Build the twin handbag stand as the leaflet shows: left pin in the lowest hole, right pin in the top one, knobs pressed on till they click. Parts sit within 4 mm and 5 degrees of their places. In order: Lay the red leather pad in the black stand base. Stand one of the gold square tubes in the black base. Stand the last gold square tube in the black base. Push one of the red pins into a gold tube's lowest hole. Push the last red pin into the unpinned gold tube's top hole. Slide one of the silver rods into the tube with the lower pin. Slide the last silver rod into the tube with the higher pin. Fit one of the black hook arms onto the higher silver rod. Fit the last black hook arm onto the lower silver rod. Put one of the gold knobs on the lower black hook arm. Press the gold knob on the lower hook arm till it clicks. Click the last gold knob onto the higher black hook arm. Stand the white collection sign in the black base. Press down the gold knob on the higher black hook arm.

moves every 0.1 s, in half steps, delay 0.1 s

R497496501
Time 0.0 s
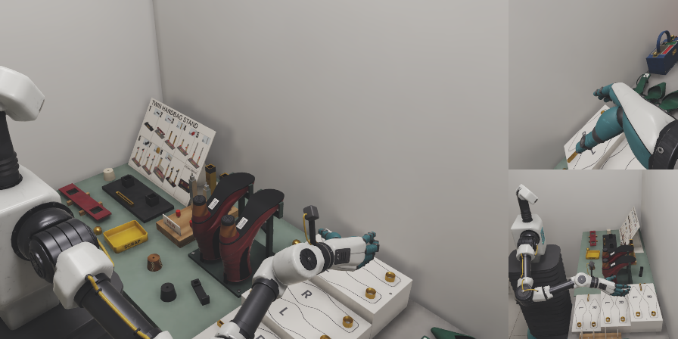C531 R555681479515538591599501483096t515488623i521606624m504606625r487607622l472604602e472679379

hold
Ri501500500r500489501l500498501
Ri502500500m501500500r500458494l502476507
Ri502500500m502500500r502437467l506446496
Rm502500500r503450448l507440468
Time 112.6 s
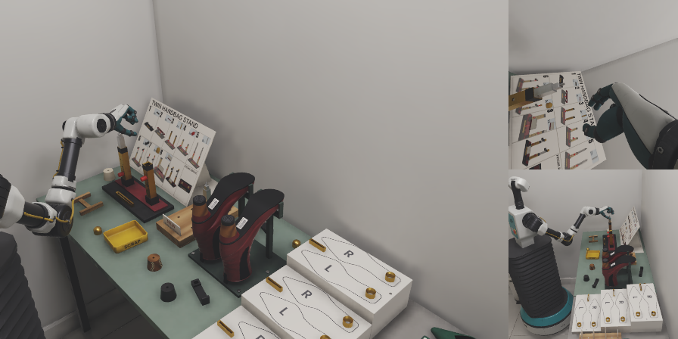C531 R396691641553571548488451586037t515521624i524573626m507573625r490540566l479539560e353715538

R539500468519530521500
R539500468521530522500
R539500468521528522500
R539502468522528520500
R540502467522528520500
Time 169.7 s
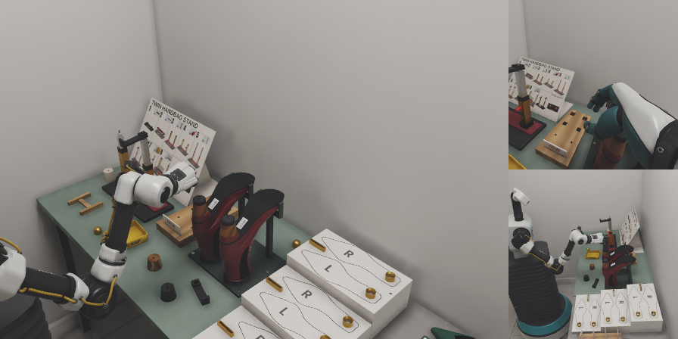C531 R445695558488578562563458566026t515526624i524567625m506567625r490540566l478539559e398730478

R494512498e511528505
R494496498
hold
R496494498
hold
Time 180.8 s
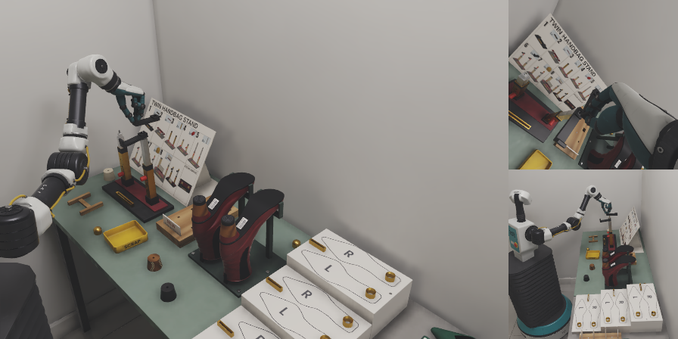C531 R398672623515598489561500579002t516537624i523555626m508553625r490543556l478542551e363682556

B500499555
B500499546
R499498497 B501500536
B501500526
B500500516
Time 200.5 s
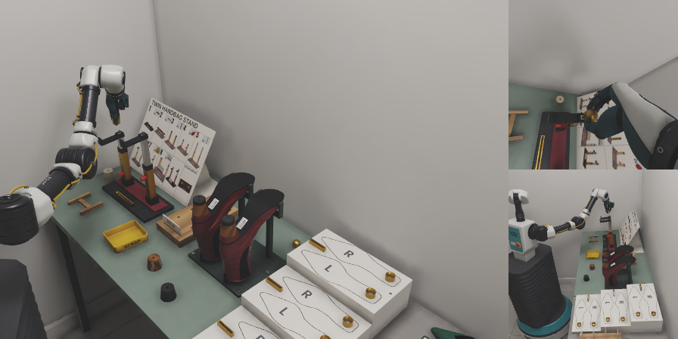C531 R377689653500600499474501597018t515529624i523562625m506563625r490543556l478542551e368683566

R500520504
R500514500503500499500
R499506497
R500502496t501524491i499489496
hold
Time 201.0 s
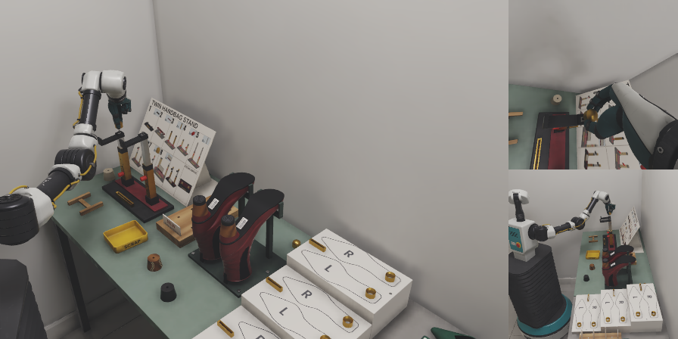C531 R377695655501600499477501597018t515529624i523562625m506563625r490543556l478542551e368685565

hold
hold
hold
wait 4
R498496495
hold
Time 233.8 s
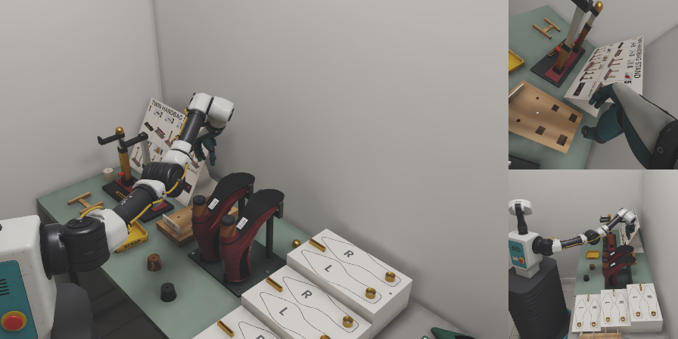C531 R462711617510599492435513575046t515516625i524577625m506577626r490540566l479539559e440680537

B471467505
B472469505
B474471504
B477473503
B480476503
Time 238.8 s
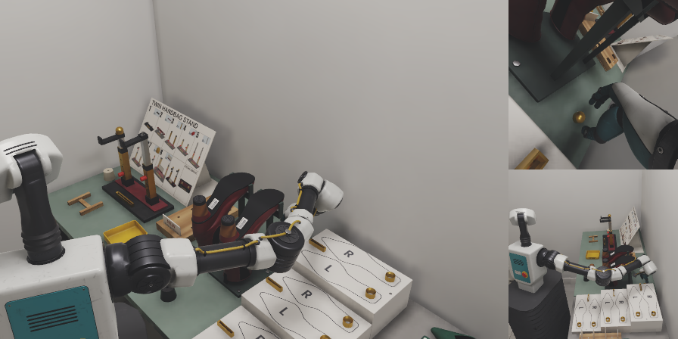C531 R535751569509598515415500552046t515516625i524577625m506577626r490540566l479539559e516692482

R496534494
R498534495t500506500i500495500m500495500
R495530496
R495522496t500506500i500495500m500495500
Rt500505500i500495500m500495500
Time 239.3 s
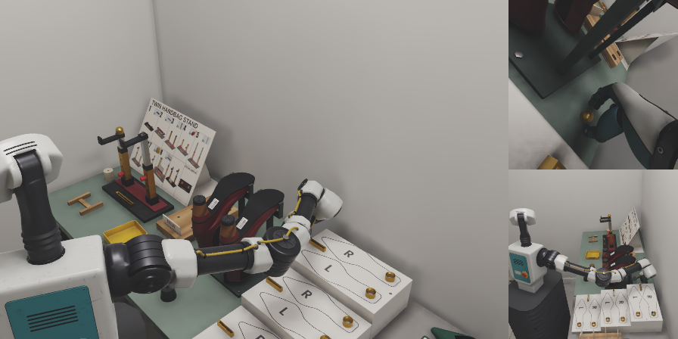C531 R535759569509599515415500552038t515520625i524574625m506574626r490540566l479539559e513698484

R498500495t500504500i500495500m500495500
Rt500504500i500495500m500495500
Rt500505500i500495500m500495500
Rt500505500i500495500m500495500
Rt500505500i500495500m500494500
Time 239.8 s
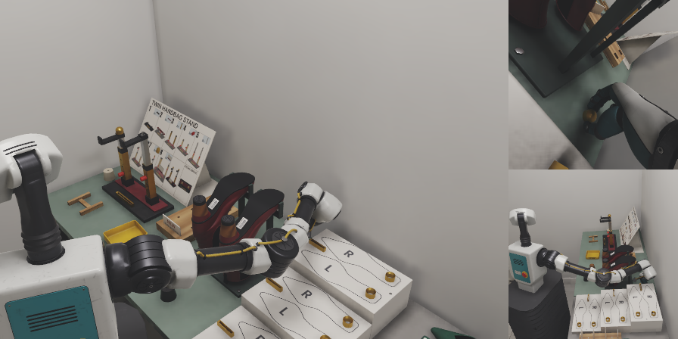C531 R535761569509598515415500552025t515527625i524566625m506566626r490540566l479539559e512699484

Rt500502499i500499500m500499499
Rt501511497i499496499m500495498r500500499l500500499
Rt502521493i498492497m500491496r500500497l500500497
Rt502526490i498488495m500487494
Rt502525491i498488496r500500497l501500497
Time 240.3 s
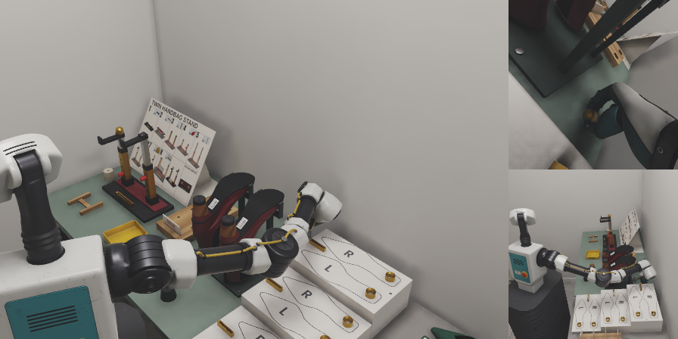C531 R535761569509598515415500552020t516529624i524564625m506564626r490540565l479539558e512699484

R496484494i498487496m499487494r500500497l501501498
R498464495l501501498
R497438497502500496500r500500497l500500498
R495418502503498493500
R489406511503494486500r500501497l500500498
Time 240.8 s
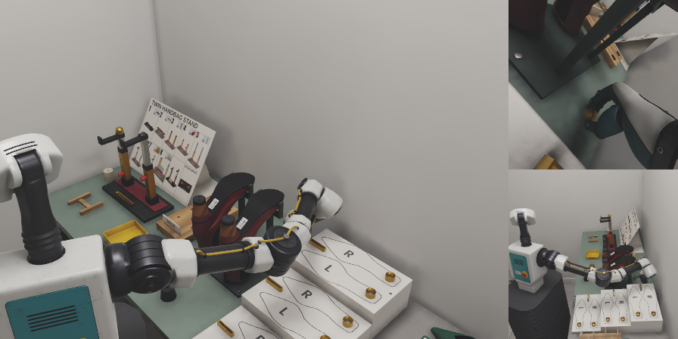C531 R535756569510598515415500552019t516530624i524564625m506564625r490540560l479540554e515695482

R486400524505492478500
R480396533505494478500
R472392536504498484500r500501499l500501499
R467392532500504494500
R462394530497508501500
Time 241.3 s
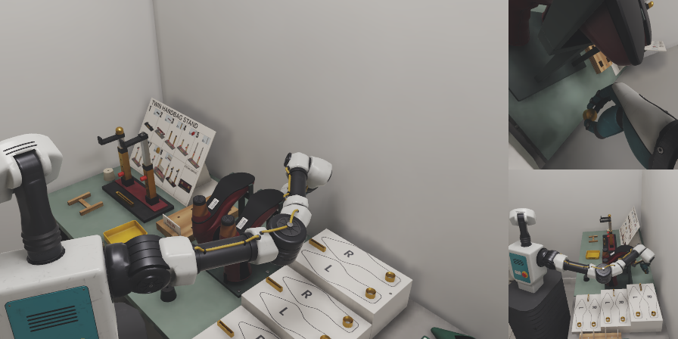C531 R532732576523596519413511549019t516530624i524564625m506564625r490541557l479540552e517687483

R459394526497512507500t501524491r499501499l500501499
R457396526495516511500
R457396526495518513500
R452398532493520512500
R443402539494524510500
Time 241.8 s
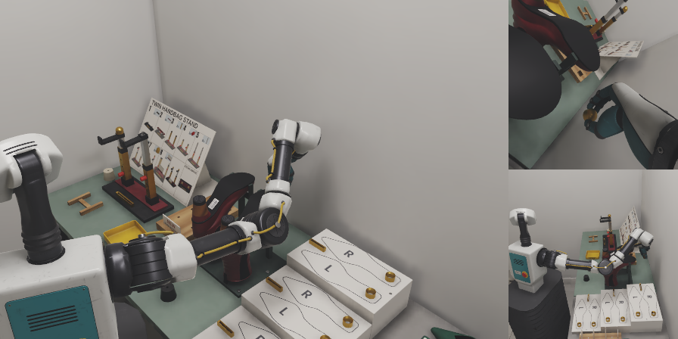C531 R524710582520597514418509556019t515530624i524564625m506564625r490542556l478542551e504690500

R425416545493526506500
R411434548493528501500
R400452550494530498500
R394464547496530494500
R389474543497530492500
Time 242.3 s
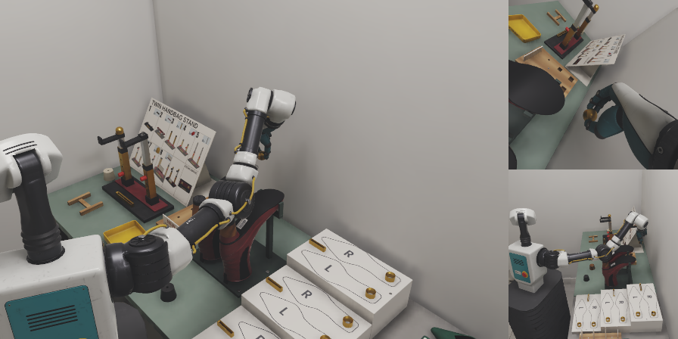C531 R504690594516599503433508574019t515530624i524564625m506564625r490542556l478542551e483682518

R387480538499530493500
R384486535501530492500
R383492528503530493500
R380500518503532493500
R386508509507532494500
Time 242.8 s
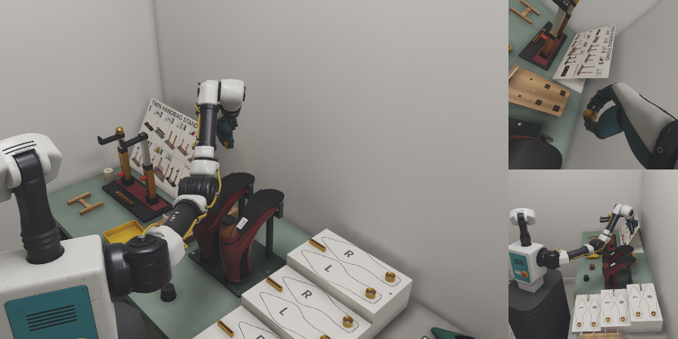C531 R480686603521598498452512587019t515530624i524564625m506564625r490542556l478542551e461684526

R399520498509530495500
R420526489512526498500
R443526485511518500500
R465520486508512501500
R482510491504506500500
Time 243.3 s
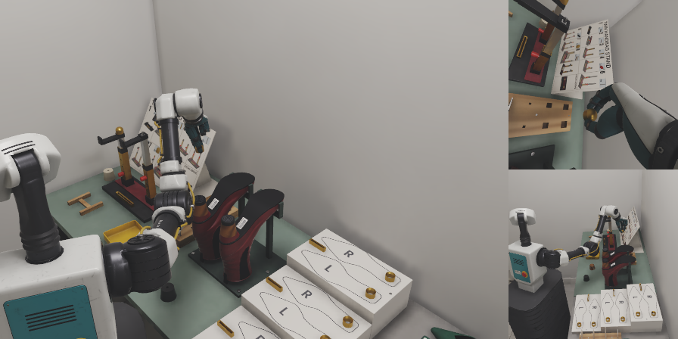C531 R454692604524597499477507597019t515530624i524564625m506564625r490542556l478542551e445697525

R493502495
hold
hold
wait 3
R500496500
hold
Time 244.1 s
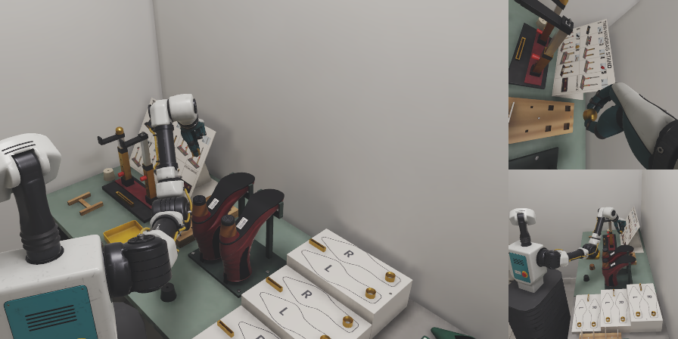C531 R453693603524597500479505598019t515530624i524564625m506564625r490542556l478542551e443700524

hold
hold
R500492496
R500480496e501484498
R500460496e500462494
R498442495502500501500e499442491
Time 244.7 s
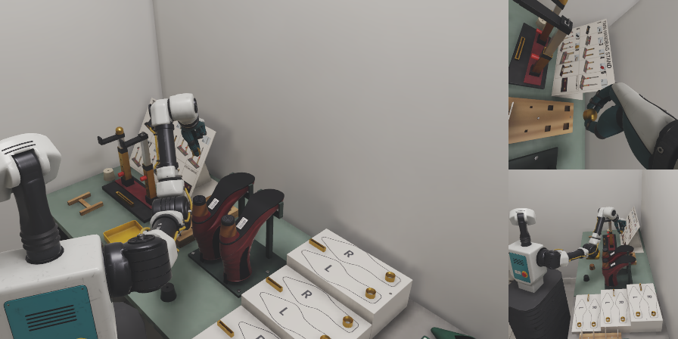C531 R453693603524597500479505598019t515530624i524564625m506564625r490542556l478542551e444699525

R498436495e499434491
R498444495e499438491
R498452499e499442491
R498458499e499446491
R498468499e500454489
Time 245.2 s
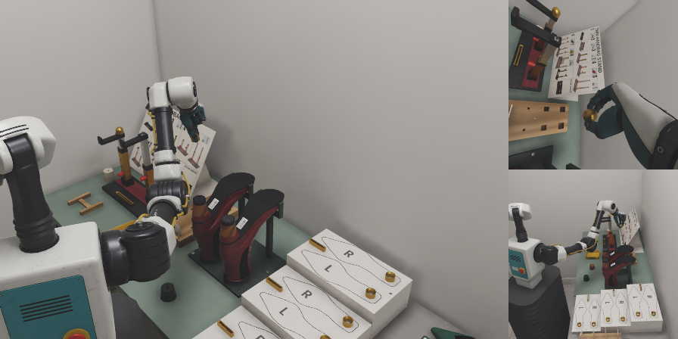C531 R453680603523597501479504598019t515530624i524564625m506564625r490542556l478542551e443684523

Re502472490
hold
R499502497498500499500
R498496499
hold
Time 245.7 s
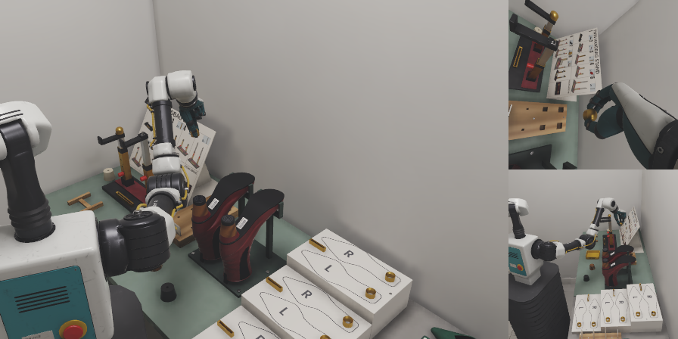C531 R453676603524597500479505598019t515530624i524564625m506564625r490542556l478542551e443679521

hold
Ri498486495m500488495r500501499 B502502501
B508507504
B518516509
B528525514
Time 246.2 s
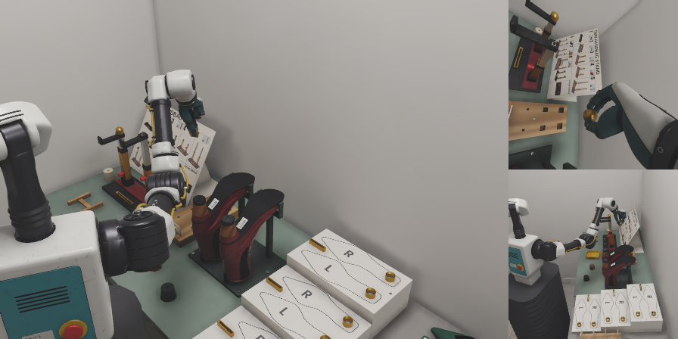C531 R452676603524597500479505598018t515530624i524564625m506564625r490543556l478542551e441678522

B534530517
B534530518
B530527516
Rt503524491 B523520512
B512511506
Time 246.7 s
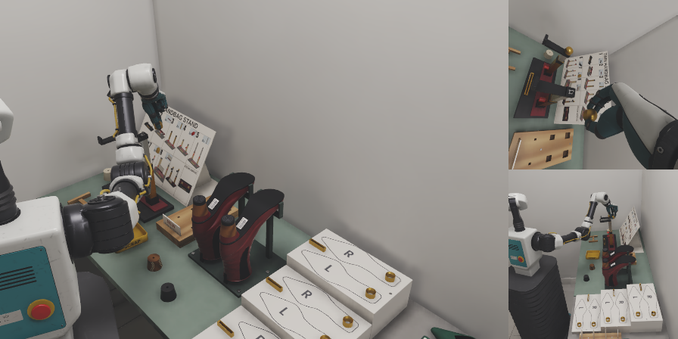C531 R418676618524597501473506596018t514530624i524563625m506564625r490543556l478542551e415678534

hold
hold
hold
hold
hold
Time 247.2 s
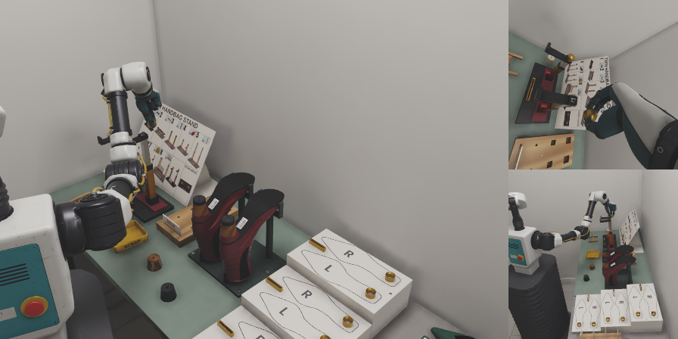C531 R416675619523597502472505596018t515530624i524563625m506564625r490543556l478542551e412678536

hold
hold
hold
hold
hold
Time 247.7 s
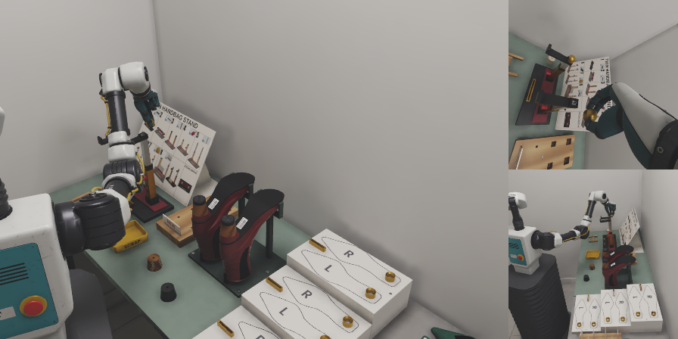C531 R415676619524597502472505596018t515530624i524563625m506564625r490543556l478542551e411678537

R494494498
R480488501502504505500
R465482505506508511500
R460484507507510514500
R466492510505510513500
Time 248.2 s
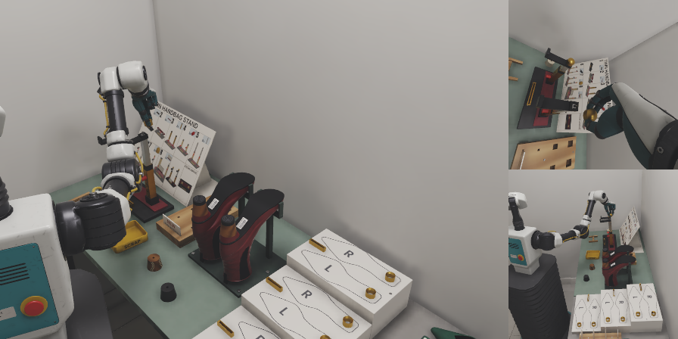C531 R412674620520598503474503597018t515530624i524563625m506564625r490543556l478542551e409677537

R477508508504508510500
R488522504
R496526500
R499518497t504524491
R499510497
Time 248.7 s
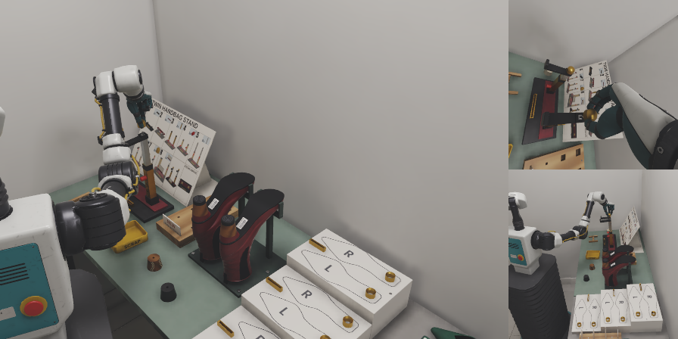C531 R406678622514599504480499598018t515530624i524563625m506564625r490543556l478542551e408680536

R499506497
hold
hold
hold
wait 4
R500498496502500501500t502524492i497486495
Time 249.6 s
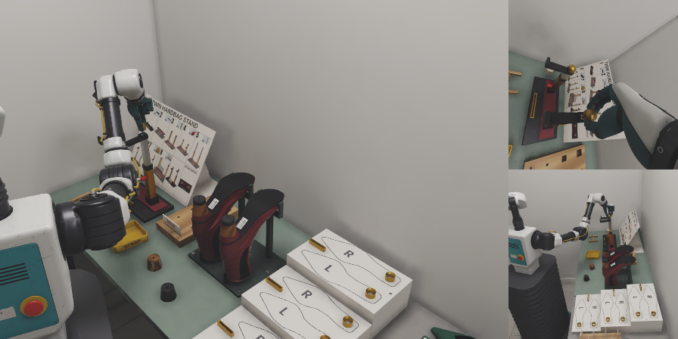C531 R406680623514599505479498598018t516530624i524564625m506564625r490543556l478542551e408681535

R500502494504502502500
R500508494504502502500
R500512496
R499516497502500501500
R499516497
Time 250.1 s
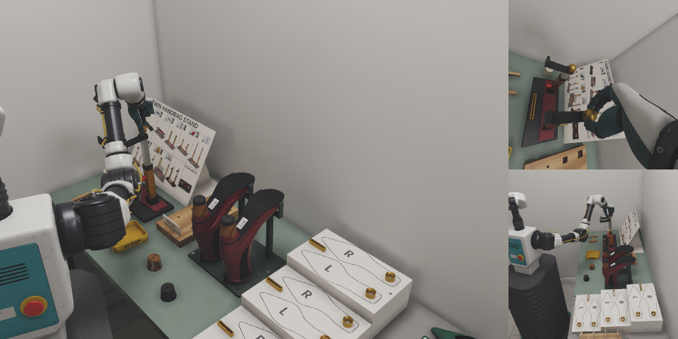C531 R407682622513599506480496598019t516530624i523564625m506563625r490543556l478542551e409684534

R499510497
hold
hold
R500498500497500501500t502528489i498484494m500487495
R501500503495500502500t503532486i498482493m500485493
R501508503t503533486m500484493
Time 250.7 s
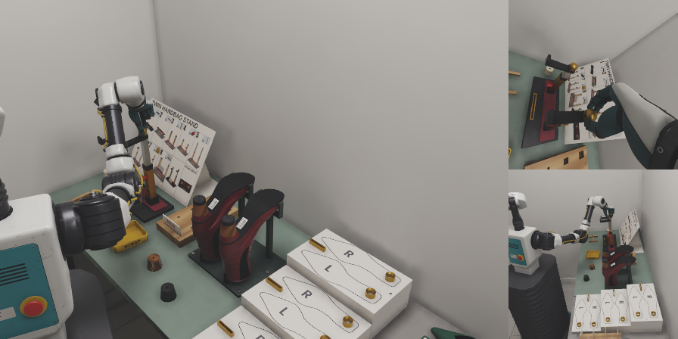C531 R407684622512599507480496598019t515530624i523564625m506564625r490543556l478542551e410686534

R498518499i497482493
R499526497
R499536497
R499542497t505533485i497484494
R498546499
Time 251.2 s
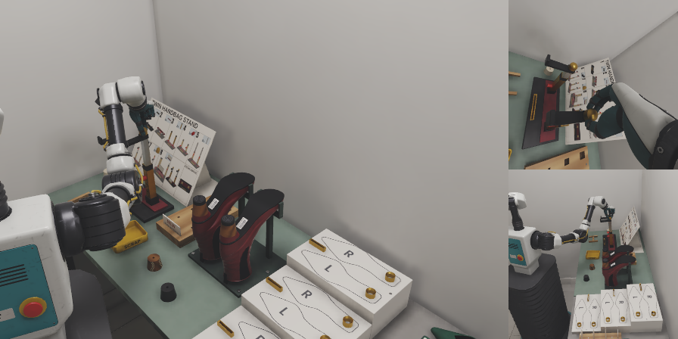C531 R407685623511599506481496598018t514531624i524563625m506564625r490543556l478542551e410685534

hold
R499544497
hold
hold
hold
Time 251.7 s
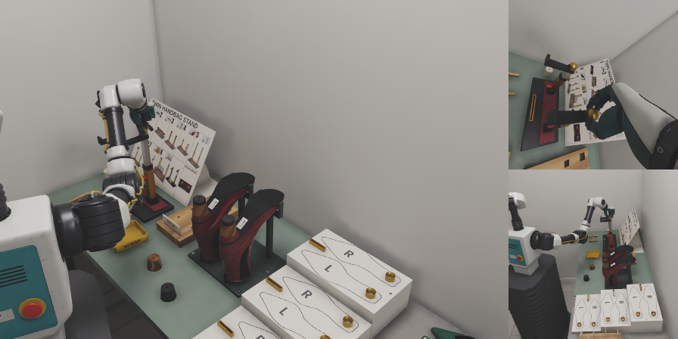C531 R407686623511599508481494598017t514531624i525562624m506564624r490543556l478542551e411687533

R498528499
R498516499
R496506498
R496498498
R497494497
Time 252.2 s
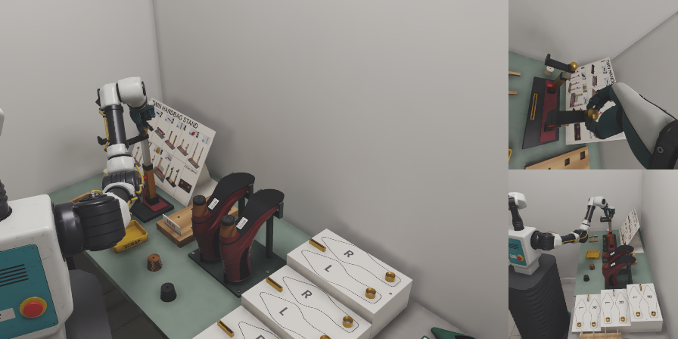C531 R407686623511599506480497598017t514531624i525562624m506564624r490543556l478542551e410685534

R498490495
R499490493
hold
hold
hold
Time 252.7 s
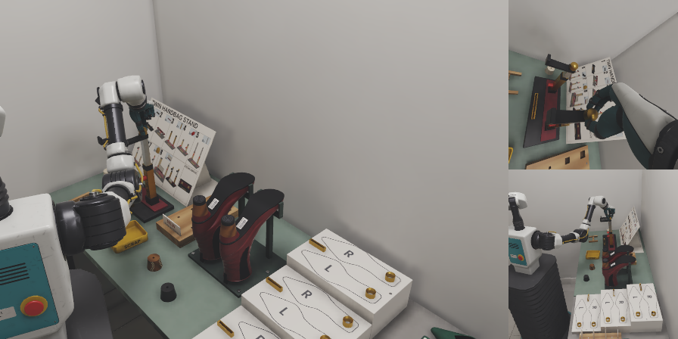C531 R407685623512599505480498598017t515531624i525563625m506563625r490543556l478542551e410685534

hold
hold
R500492500493496501500t503531487i496486495
R504492502488492504500t503529488i496487496m499486494
R504494502490494504500t503528489
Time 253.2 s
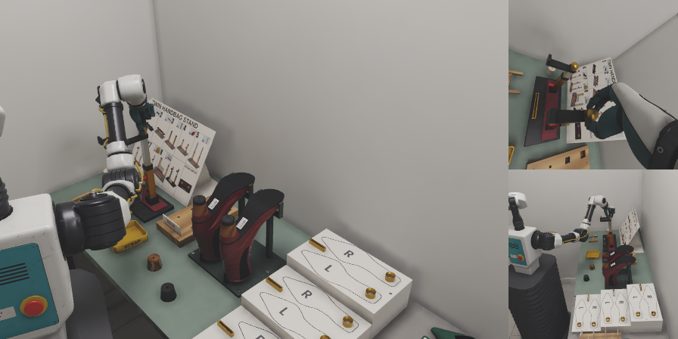C531 R407685623511599503480499598018t515531624i525563625m506563625r490543556l478542551e410684534

R501500498t502527490i497487496m500487495
R498500495t502526490i498487496
R497498492i498488496m501488495
hold
Rt501526490
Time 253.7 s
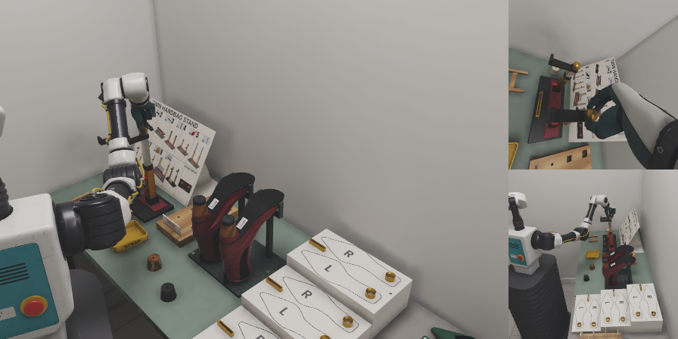C531 R407685623509600500477503597018t514530624i524563625m505563625r490543556l478542551e411681535

hold
hold
Rt501525491m500489496
hold
R498498495
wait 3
Rt500513496i499494498m500494498
R500496496t501500500i500500501m500499500
Rt500498500i500502500m500502500
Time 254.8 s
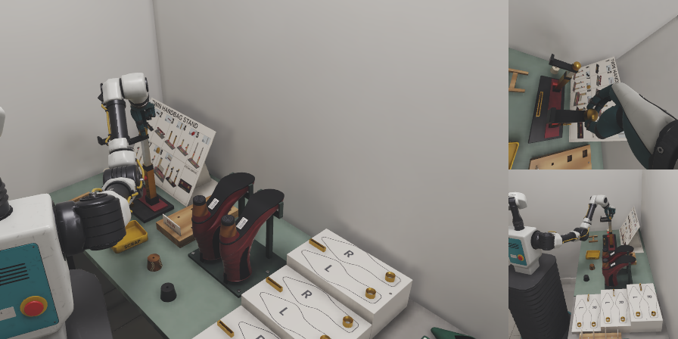C531 R407685623509600500477503597019t514529624i524563625m505563624r490543556l478542551e411682535

Rt500497500i500504500m500505500
Rt500490499i500511499m500511500r500499502l500499501
Ri499512500m501512501r500498506l501497503
Rt501494500i499507500m501506501r500499504l500499504
Ri500501500r500498504l500499503
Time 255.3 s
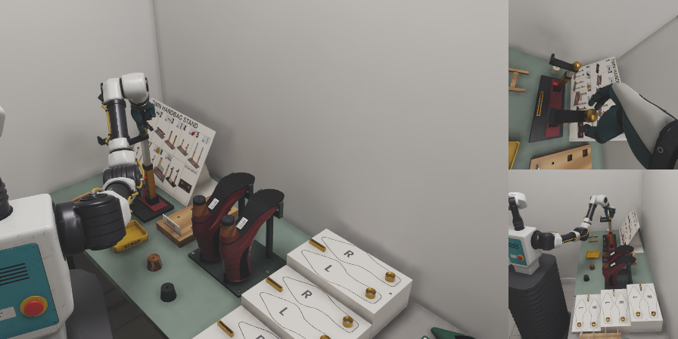C531 R407685623509600499477503597038t514520624i524573625m505573625r490541558l478540552e411681535

Rt500501500r500499505l500501504
Rt500501500l501499504
Rr500501503l501499504
Rr500500502
Rr500500501
hold
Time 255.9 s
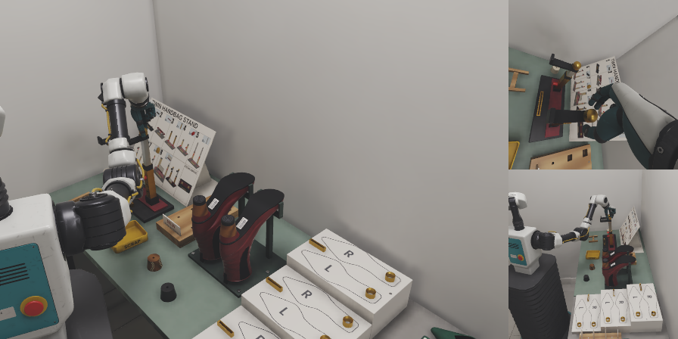C531 R407685623509600499477503597041t515519624i524574625m506575625r490540566l479539559e411681535

hold
R499476497
R499456497t500505500i500496500m500495499
R502440494502502501500m500495499
R509444493503506503500i500496500m500495500
R523464492506514507500t500504500i500496500m501496500
R536492491506522511500m501496500
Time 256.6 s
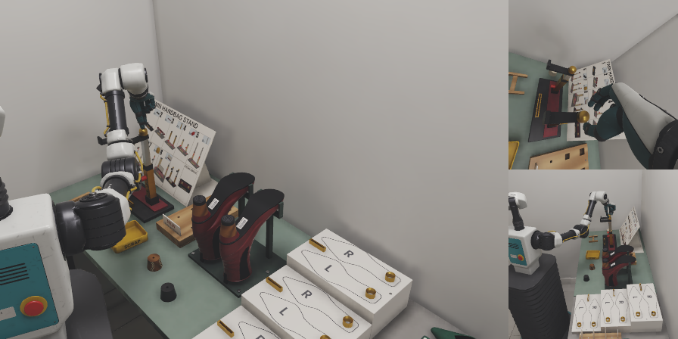C531 R408676623508600500479502598032t515524624i524570625m506570625r490540566l479539559e410676537

R548520487507528516500t500503500i500496500m500497500
R554534485508532518500t500505499i499498500m500498500
R550546477509534519500t500501500
R541556469508534518500t501508498i499497499m500496499r500500499l500500499
R529564460508534518500t500498500i500501500m500501500r500500501l500501500
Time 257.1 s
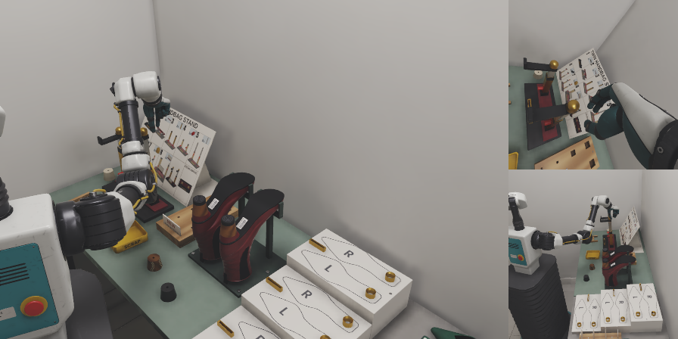C531 R419681620496600505502495600022t515529624i523566625m506566625r490540566l479539559e421687534

R520572452508534518500t500506499i500498500m500497499r500500499l500500499
R513576447508534518500t499496501i501501501m500502501r500500501l500500501
R510578444507534520500
R509580441507534520500
R508582438507534520500
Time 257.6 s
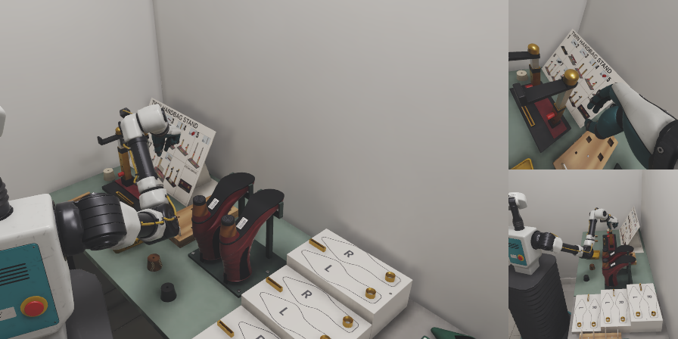C531 R424699610483597515532491594021t515529624i524565625m506565625r490540566l478539560e435707519

R506580438507534520500
R507580436507534520500
R509582437508532523500
R509584437508532523500
R510578444507528520500
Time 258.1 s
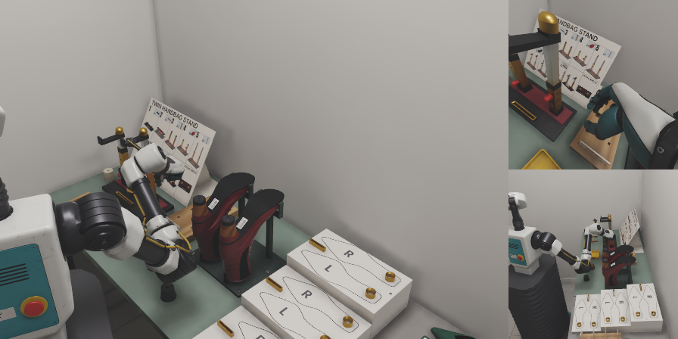C531 R425718597473593526557493582023t515528624i524566625m506566625r490540567l478539560e448721497

R508572454504524517500
R504562469502518512500
R501550483501510507500
R500536494
R500524496
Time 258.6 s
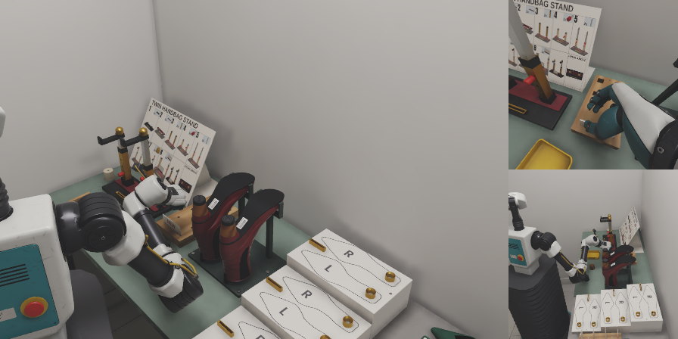C531 R428737586467587536573499568023t515528624i524566625m506566625r490540567l478539560e452727481

R499514497500500500500
R498508499
R498502499
hold
hold
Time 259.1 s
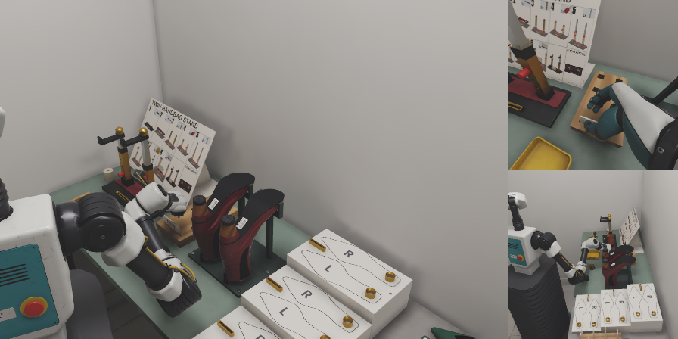C531 R428742586466587537573500568023t515528624i524566625m506566625r490540567l478539560e452728479

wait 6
R500496500
R499496502
hold
hold
hold
R499510497
R498524499
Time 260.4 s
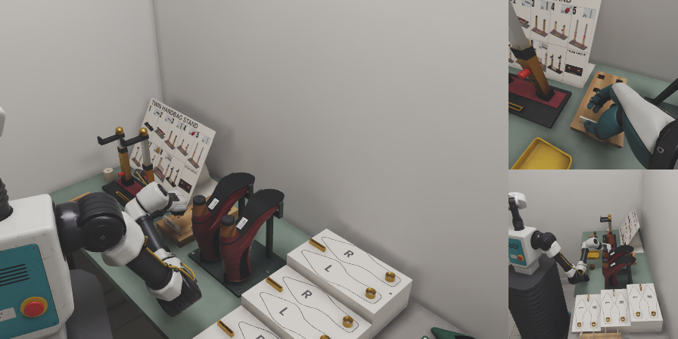C531 R428742586466587537573500568023t515528624i524566625m506566625r490540567l478539560e451728479

R498534499
R498534499t500505500i500495500m500495500
R499530497
R499522497i500495500m500495500
Rt500504500i500495500m500495500
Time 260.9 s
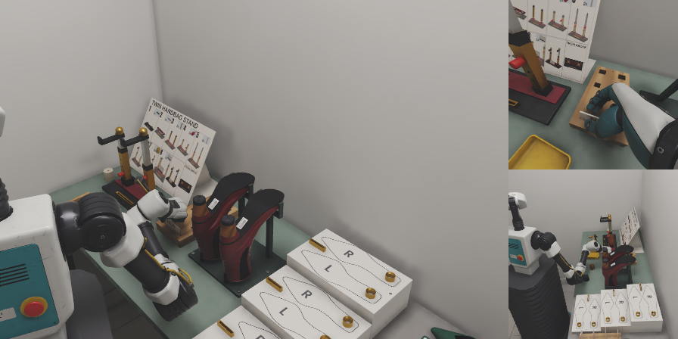C531 R428749586466587537573500568016t515531624i524562625m506562625r490540567l478539560e449729477

R498502499i500495500m500495500
Rt500503500i500494500m500494500
Rt500504500i500494500m500494500
Ri499494500m500494500
Rt500504500
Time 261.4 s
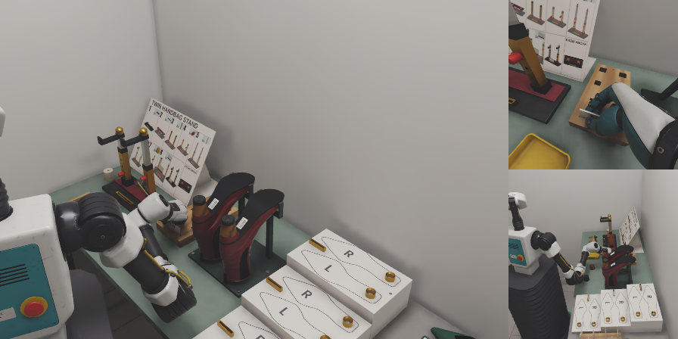C531 R428751587466587537573500568003t515536624i524554626m506554626r490540567l478539560e449730476

Rt500503499i499497499m500498499r500500499
Rt501510497i499496498m499496497r500500497l501500498
Rt502516494i498493497m499493496
Rt502517493i498492496m499492495r500500497l501500497
Rt502517494i498491497m499491496r500500497
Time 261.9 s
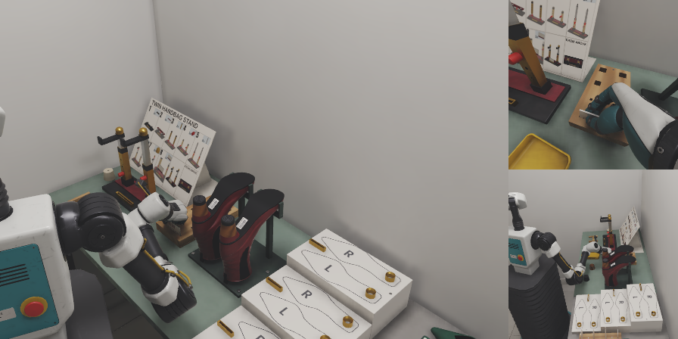C531 R428751587466587537573500568000t515538624i524552626m506552625r490540564l479539558e449730476

R499486497t502516494r500500497l501500497
R499466497r500500497
R498444499r500500497l500500498
R495428502r500501497l500500498
R484428508
